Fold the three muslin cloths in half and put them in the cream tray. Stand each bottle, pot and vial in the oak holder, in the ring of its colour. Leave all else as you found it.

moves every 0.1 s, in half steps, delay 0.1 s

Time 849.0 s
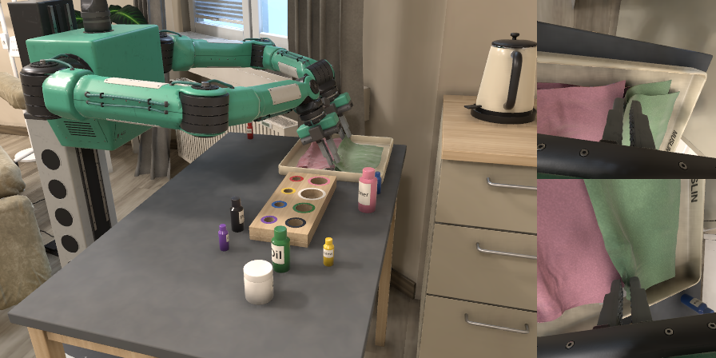C524 R538631564540591487586458472010e459571498 L554631615540591487586458473009e485578703

R489498502501500502507 L491498501501500502507
R489496502 L489496502
R488496503502500499506 L488494503500500500506
R486492504 L486492504
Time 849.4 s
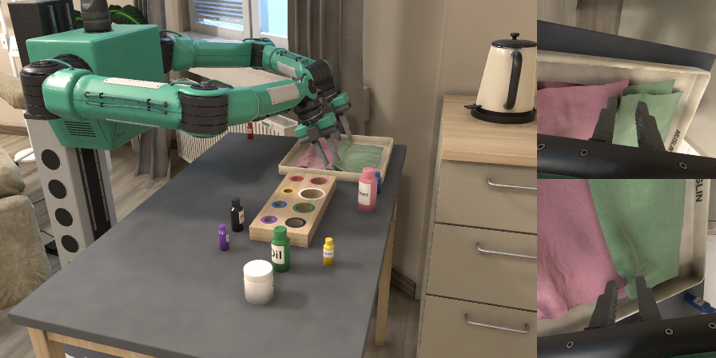C524 R536631564539591487587459473023e459571497 L552631615540591487587458472023e485578703

R485492502500500500500 L483492504
R482490505 L481490503
R477488505501500502505 L477488505501500502504
R474484504501500502500 L475484506
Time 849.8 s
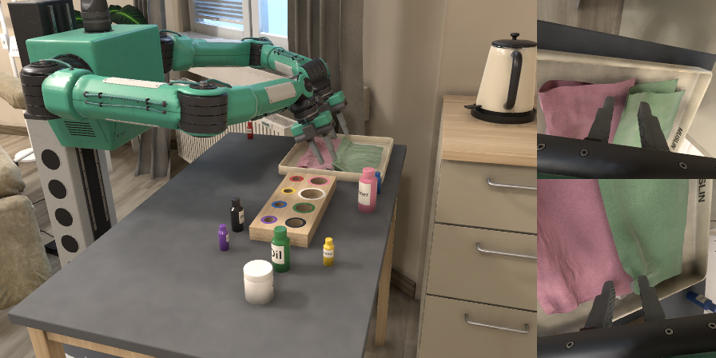C524 R533629565540591488587458473029e458571496 L549630616540591487587458473029e483578705

R473482506501500502500 L474482507501500502503
R472480508502500506500 L471480507502502506500
R471478507503500508506 L471476507504500510503
R468474506502500511500 L470472505505500511500
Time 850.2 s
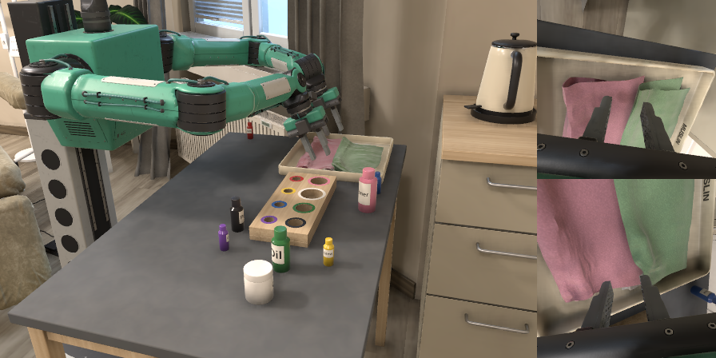C524 R528626567538592488588461472034e458569494 L544626618538592488587461472036e482577708

R466470503503500512503 L467470504505500511503
R466464503506500513500 L464464504503500512500
R463460502505500511503 L463460505503500512504
R463456502503500512500 L462456503505500511500
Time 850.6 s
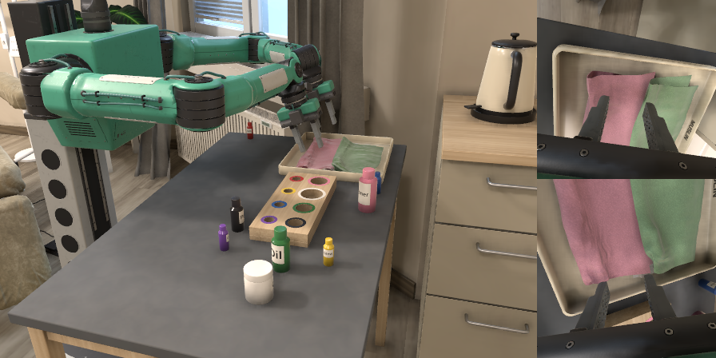C524 R521620568530595491591469471043e457566493 L538620619530595490590469471042e482574708

R461454501503500512503 L462454503506500513503
R461450501503500512500 L461448501504500514500
R462448500503500512500 L461448501503500512500
R469458500504500510500e499490498 L468458499503500508500e504478495
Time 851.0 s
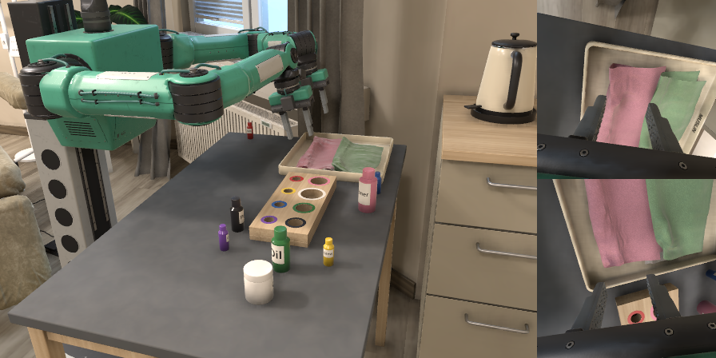C524 R514611569521597493593478471049e456562491 L530611620521598493593478470049e482570708

R477472501502500506500 L478472500503500505500
R487486499 L488484500502500503500
L494494499
hold
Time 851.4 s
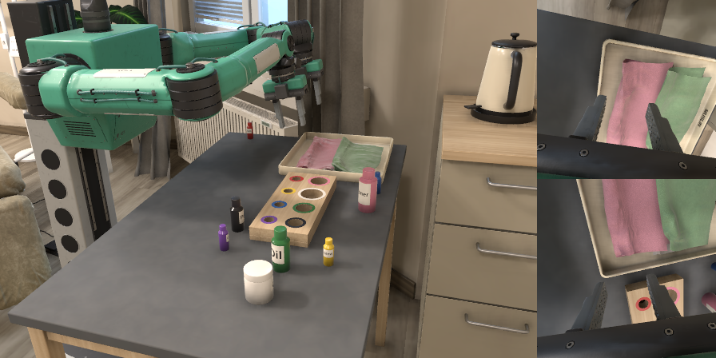C524 R509604569517598495594483471049e456560490 L525604620516599495594483470049e482567708

hold
hold
R495498496 L496498500
R492498491501500502500 L490498504
R488498484 L483498506501500502500
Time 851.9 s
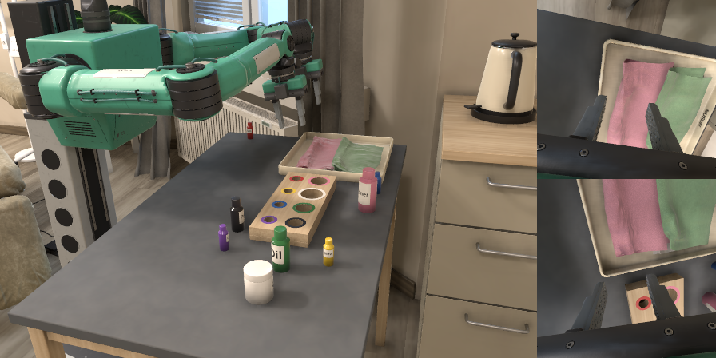C524 R509604568516598495594483471049e456560490 L525604620516599495594483470049e482567708

R481500477501500502500 L477498508
R475500468501500502500 L470498512501500502500
R471500462502502503500 L463498516500500504500
R465502453 L454500520500500504500
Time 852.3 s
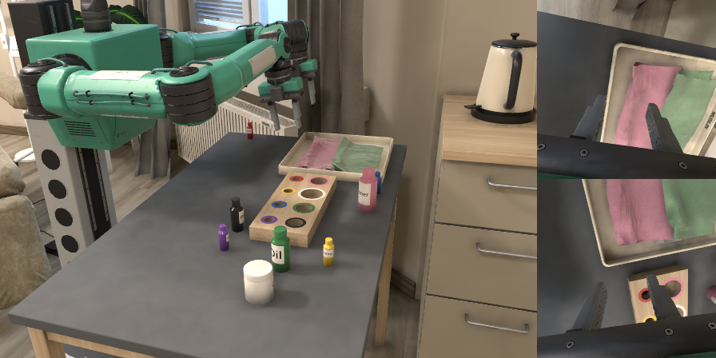C524 R505605563515599496594484471049e454560485 L520605623515599496594485470049e480567710

R460504445500500504500 L448502523500500504497
R455502441502500506500 L445504525503500505497
R454502439502500506500 L445504525503500505500
R454504435502500506500 L443506527502500506500
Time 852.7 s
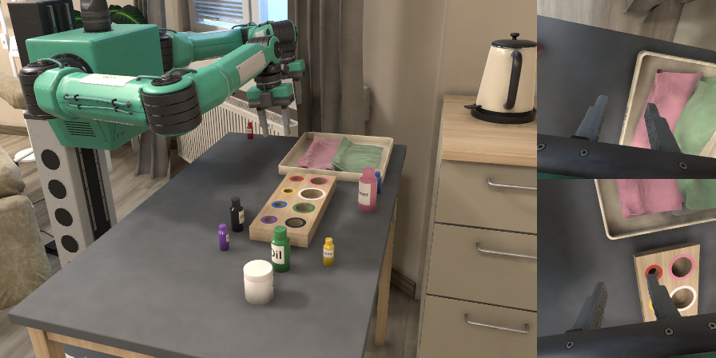C524 R497605552512599497595488470049e447562474 L509606628511599497595488470046e476567716

R452504436 L443506527502500506500
R453502437502500506500 L446508527502500506500
R455502436502500506497 L448508526502500506500
R455504436502500506500 L450510525502498506500
